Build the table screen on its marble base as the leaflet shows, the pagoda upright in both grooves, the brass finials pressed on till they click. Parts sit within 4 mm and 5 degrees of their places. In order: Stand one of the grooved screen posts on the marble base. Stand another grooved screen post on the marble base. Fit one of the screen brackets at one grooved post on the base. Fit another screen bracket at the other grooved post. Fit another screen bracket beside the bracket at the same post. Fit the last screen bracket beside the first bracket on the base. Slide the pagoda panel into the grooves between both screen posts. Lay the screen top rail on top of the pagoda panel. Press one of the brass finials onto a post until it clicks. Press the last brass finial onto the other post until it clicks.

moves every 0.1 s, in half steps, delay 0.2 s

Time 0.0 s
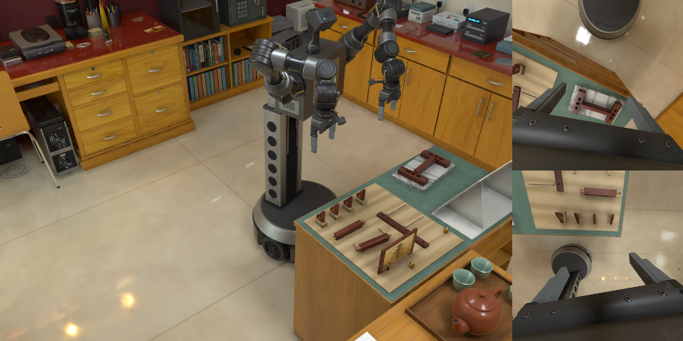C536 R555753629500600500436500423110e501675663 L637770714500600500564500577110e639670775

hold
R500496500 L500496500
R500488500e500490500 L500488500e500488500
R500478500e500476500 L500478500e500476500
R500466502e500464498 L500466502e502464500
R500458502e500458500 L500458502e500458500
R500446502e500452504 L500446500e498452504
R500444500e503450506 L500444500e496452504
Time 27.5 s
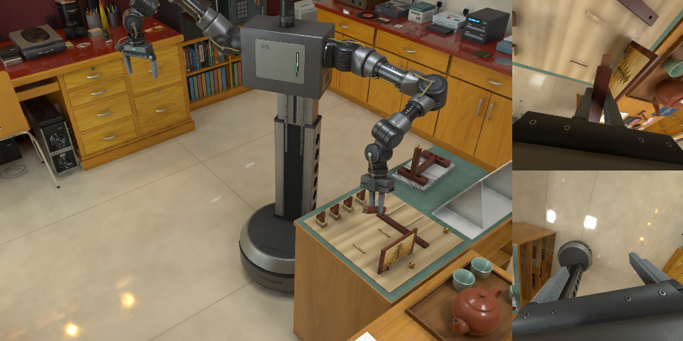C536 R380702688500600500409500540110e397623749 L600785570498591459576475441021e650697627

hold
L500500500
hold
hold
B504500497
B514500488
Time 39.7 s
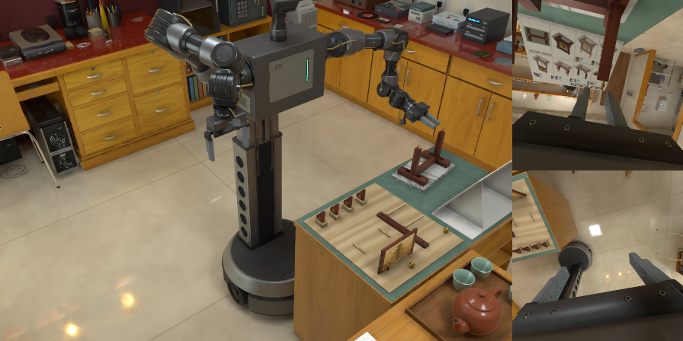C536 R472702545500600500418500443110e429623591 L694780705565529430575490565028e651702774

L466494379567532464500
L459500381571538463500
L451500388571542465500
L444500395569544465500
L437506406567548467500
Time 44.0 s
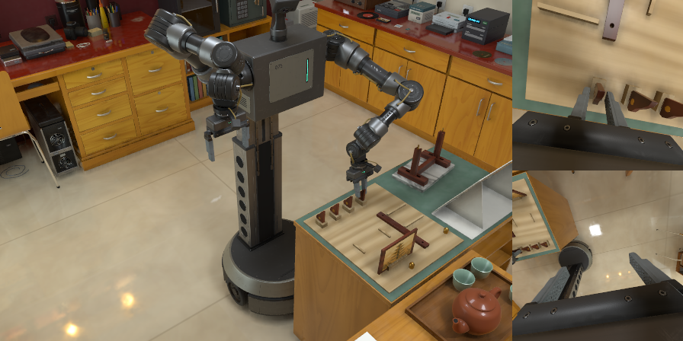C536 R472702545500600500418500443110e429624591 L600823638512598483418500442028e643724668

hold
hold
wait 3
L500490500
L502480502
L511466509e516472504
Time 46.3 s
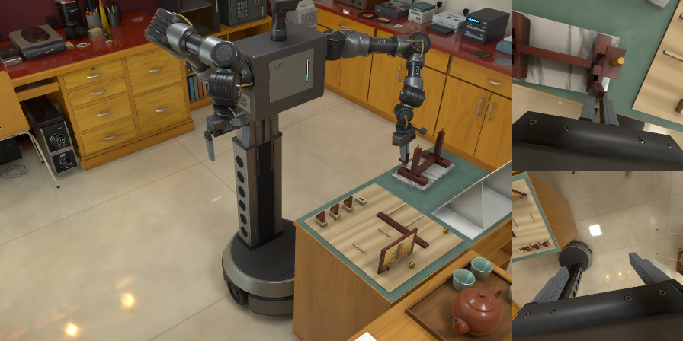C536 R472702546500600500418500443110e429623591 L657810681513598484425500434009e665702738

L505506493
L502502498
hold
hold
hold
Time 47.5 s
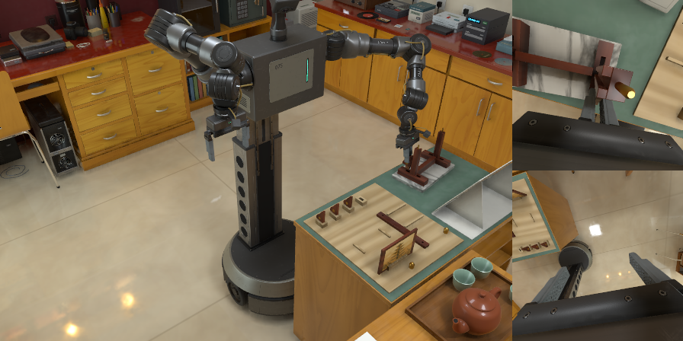C536 R472702545500600500418500443110e429623591 L659812680514598484425500434009e665703736

L504510496
L502510498
L500512500
L500512500
L500512500
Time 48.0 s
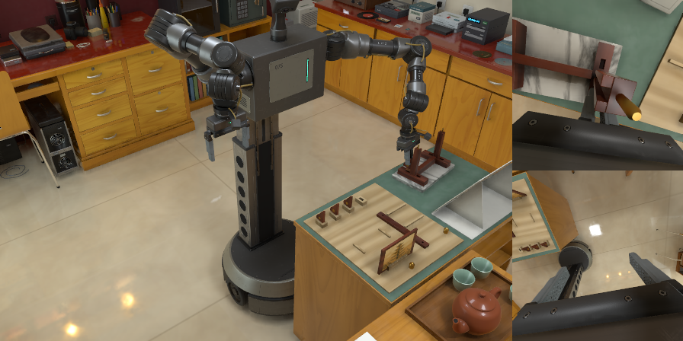C536 R472702545500600500418500443110e429623591 L660814678514598484426500433009e665705734

L500512500
L500512500
L500512500
L500512500
L500510500
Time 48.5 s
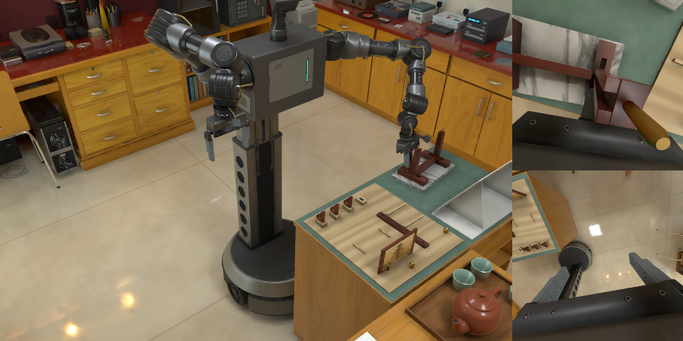C536 R472702545500600500418500443110e429623591 L660817678514598484426500433009e665707733

hold
hold
hold
L500500500
hold
hold
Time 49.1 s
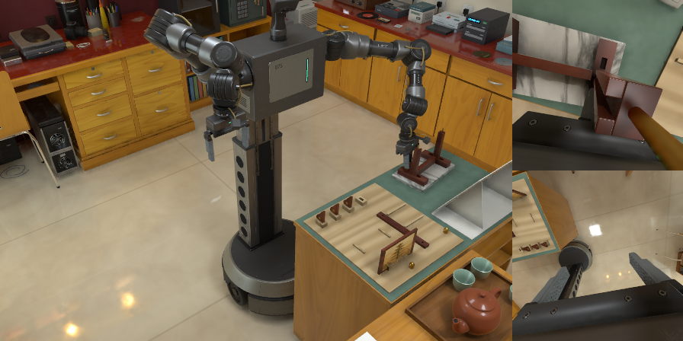C536 R472702545500600500418500443110e429623591 L660819678514598484426500433009e665707733

hold
L500500500500500500519
hold
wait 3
L500500500
L500498500
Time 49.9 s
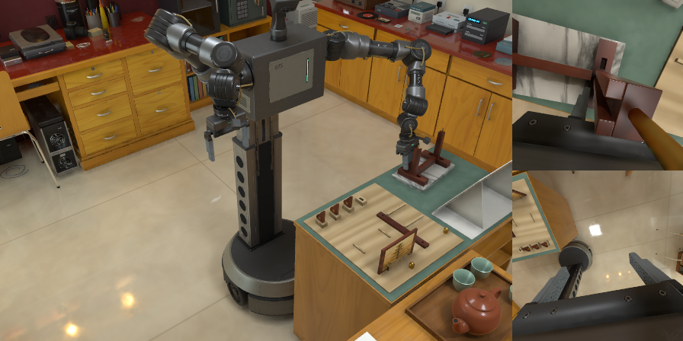C536 R472702545500600500418500443110e429623591 L660819678514598484426500433028e665707733

L498492502
L496480502
L492460505
L486444501
L469442491
L449450473500502500500
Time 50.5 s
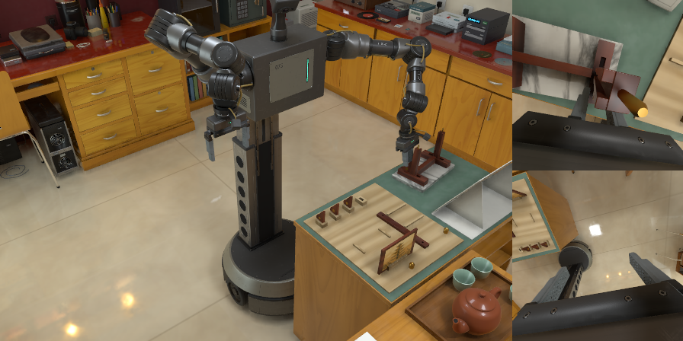C536 R473702545500600500418500443110e429623591 L658811679514598484426500433028e665704736

L425470453
L406486437502504500500e506508391
L393494428502506500500e497514360
L391496426500506500500e484516349
L391498428500506500500e471518346
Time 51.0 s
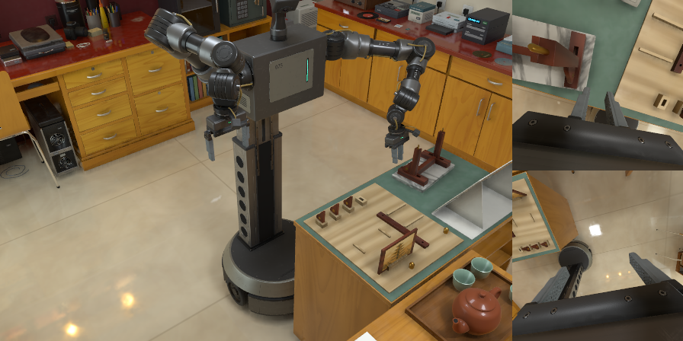C536 R473702545500600500418500443110e429623591 L639804667514598484424500435028e666704717

L389498428500506500500e457516339
L389498430e441514339
L389498428500504500500
L391498426500506500500
L391498428500506500500
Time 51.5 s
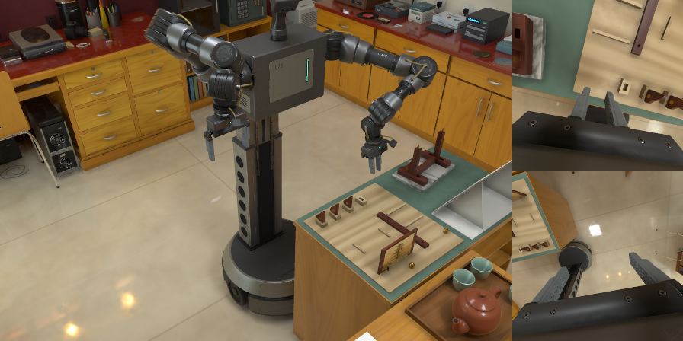C536 R472702545500600500418500443110e429623591 L611803649513598483421500439028e654708677

L395500432500504500500e402494381
L404502437500504500500e404482395
L425510451500504500500e423492427
L451516467
L476518482
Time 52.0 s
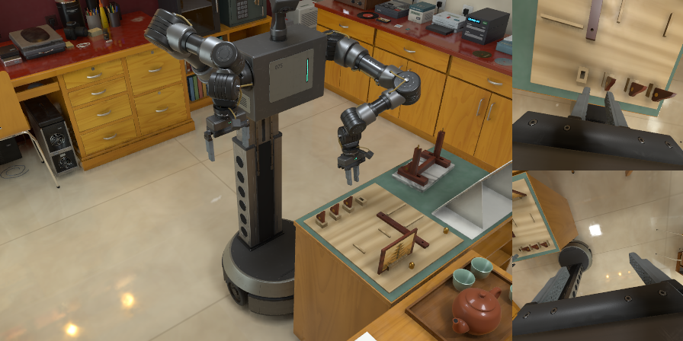C536 R472702545500600500418500443110e429623591 L586804632513598483419500442028e631707650

L493516493
hold
hold
L500500500
hold
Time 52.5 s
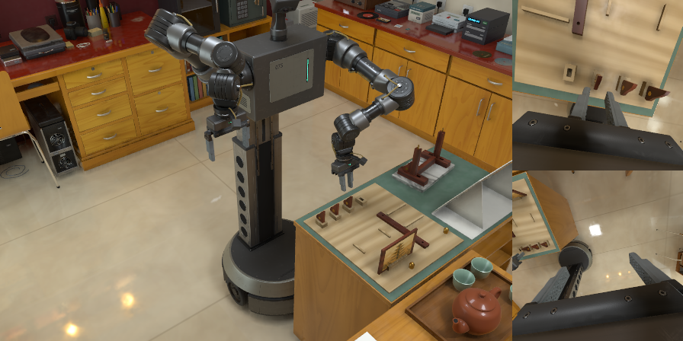C536 R473702545500600500418500443110e429623591 L583807630512598483418500442028e627710648

hold
hold
hold
hold
hold
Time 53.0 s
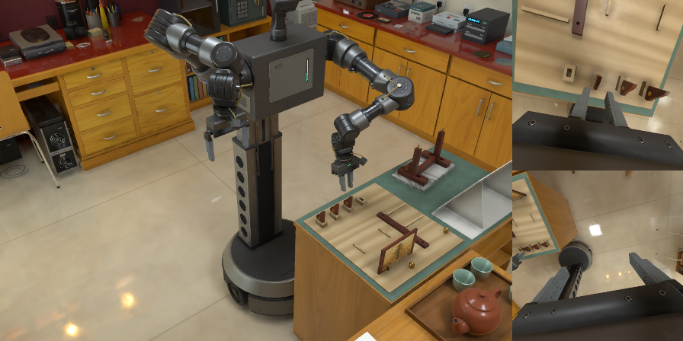C536 R472702545500600500418500443110e429623591 L583808629512598483418500442028e627710648

L502510498
L504524496
L508544495500502500500
L509556493
L509556491
L507548493
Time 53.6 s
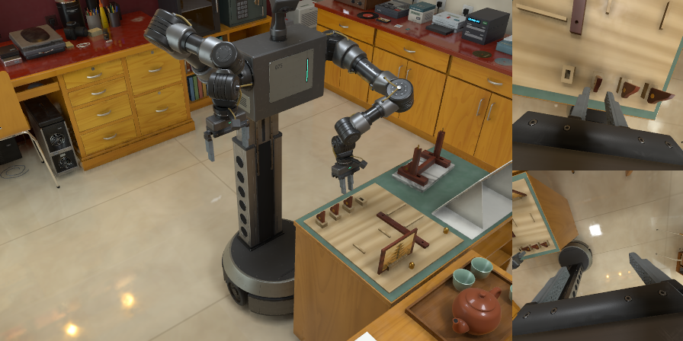C536 R472702545500600500418500443110e429623591 L584814628512598483418500443028e628716650

L504532496
L502518496
hold
hold
hold
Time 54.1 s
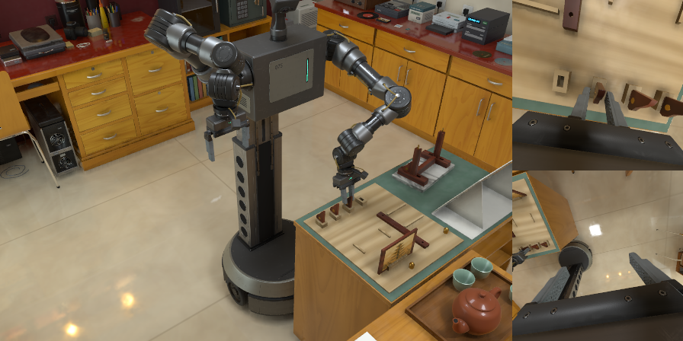C536 R472702545500600500418500443110e429623591 L585823627512598483418500443028e627722652

L500500500500500500472
hold
hold
hold
hold
hold
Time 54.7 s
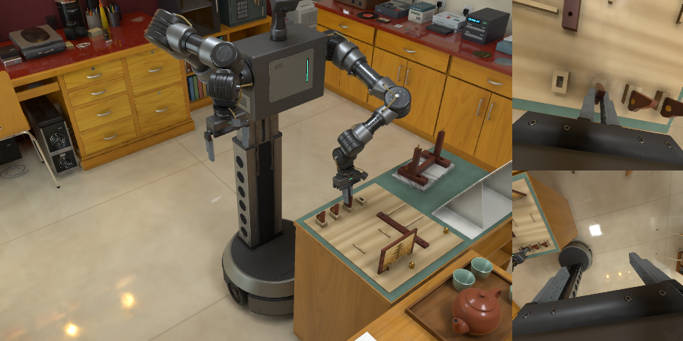C536 R472702545500600500418500443110e429623591 L585823627512598483418500443009e627722652

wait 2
L500490500
L502480502
L510466501500494502500
L522456504500486504500e525462506
L553454509501468508500e551456527
L582462512501450512500
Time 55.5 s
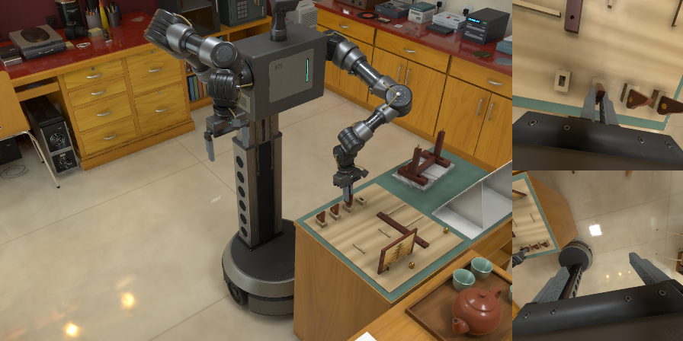C536 R472702545500600500418500443110e429623591 L586818627512598483419499441009e630717652

L608472520502432516500
L621480527502422516500
L628482534502416516500
L630482538502414516500e572478608
L627482542503414514500e560476601
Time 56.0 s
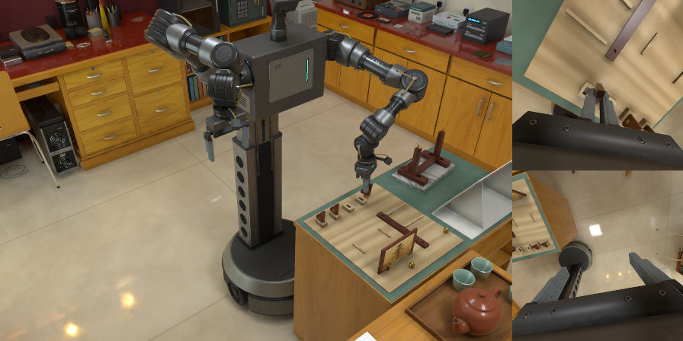C536 R473702545500600500418500443110e429623591 L610810632508599489461493408009e650710672

L627482544505412514500e547480594
L623482549507412511500e538478587
L624482555507412509500
L618482559509412509500
L619482565511410507500
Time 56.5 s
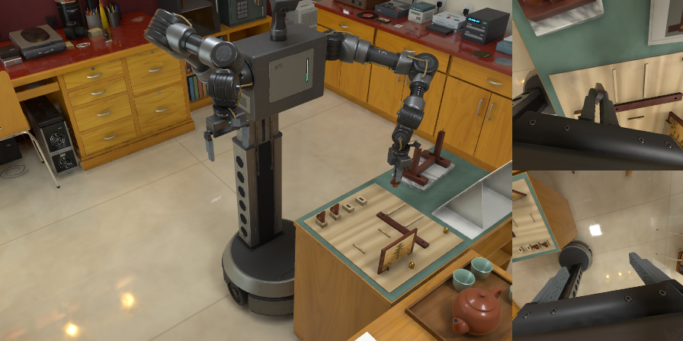C536 R472702545500600500418500443110e429623591 L642805643501600496537496407009e662704696

L615484567511412505500
L613486574513412505500
L610492576512412503500e507496535
L608500578514414501500e504502520
L606508582516414500500e499510508
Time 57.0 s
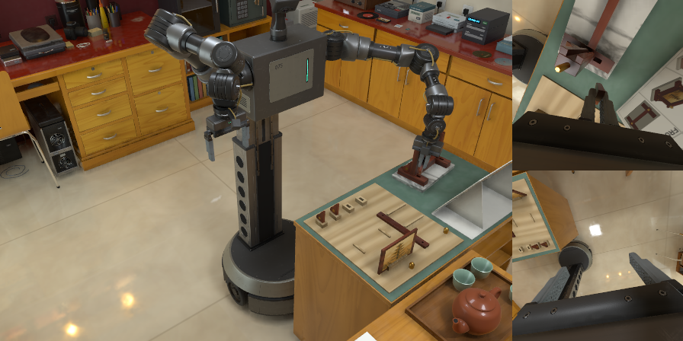C536 R472702545500600500418500443110e429623591 L672801660495600504592507461009e665703710

L601514587516416498500e499518494
L595516585518418496500
L589518588518422496500
L572520580516434496500e480538442
L555524575514444495500e476552434
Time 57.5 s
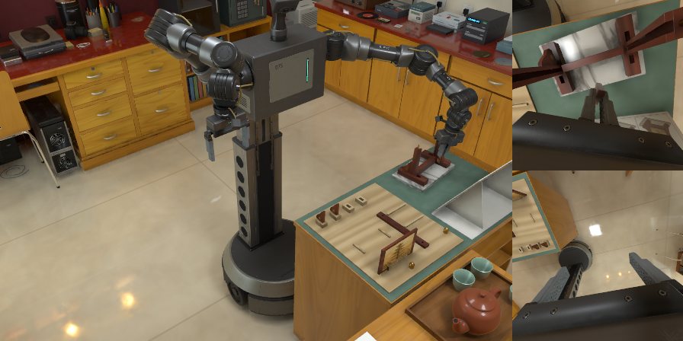C536 R472702545500600500418500443110e429623591 L697804682488599512593507536009e664708707

L531522555510464495500e483540465
L508524541506482495500e499524506
L494520527504494498500e507504527
L492514517
L495506509
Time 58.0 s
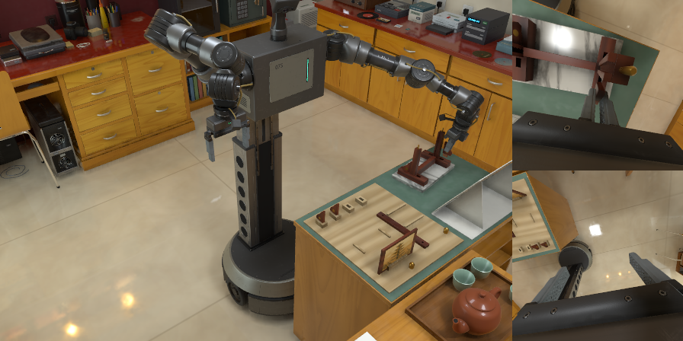C536 R472702545500600500418500443110e429624591 L706810697486598516574500567009e661716702

L496502502
hold
hold
hold
hold
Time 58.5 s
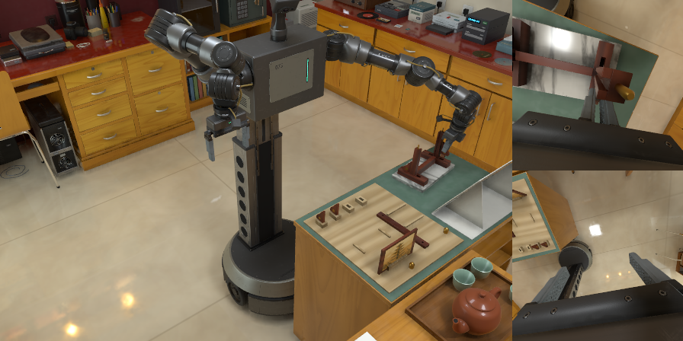C536 R472702545500600500418500443110e429623591 L705811699486598516574499567009e662715705

hold
hold
hold
L500502500
L498506502498498502500
L496510504
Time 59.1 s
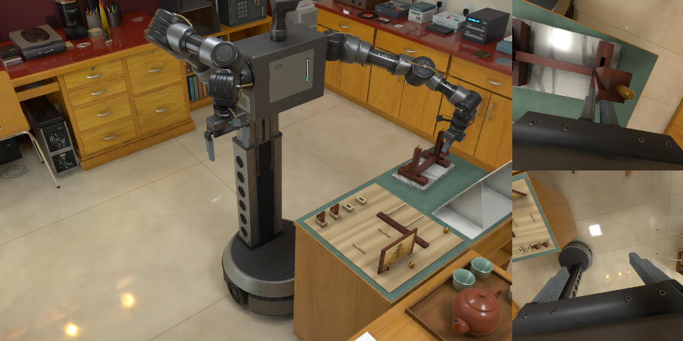C536 R472702545500600500418500443110e429623591 L705811699486598516574500567009e662715704

L497512506
L498512504
L500510502
L500510500
L500512500
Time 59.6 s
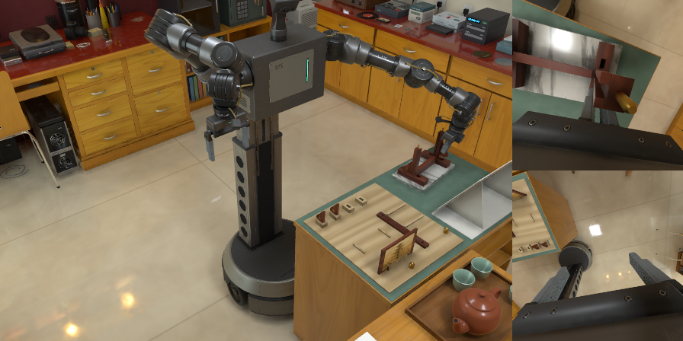C536 R472702545500600500418500443110e429623591 L705814700485598515574501567009e661718703

L500512500
L500512500
L500512500
L500512500
L500512500
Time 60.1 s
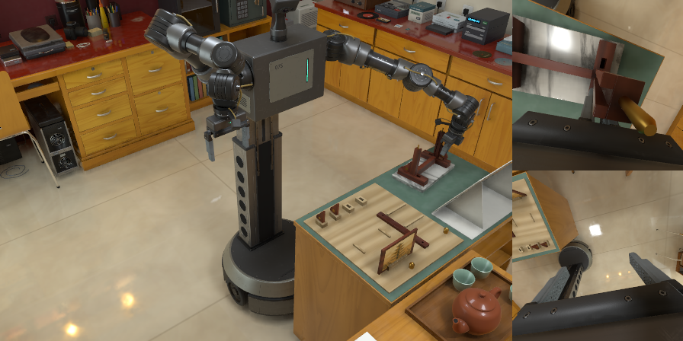C536 R472702545500600500418500443110e429623591 L705817699485598515574501567009e659721701

L500510500
hold
hold
hold
L500504500500500500519
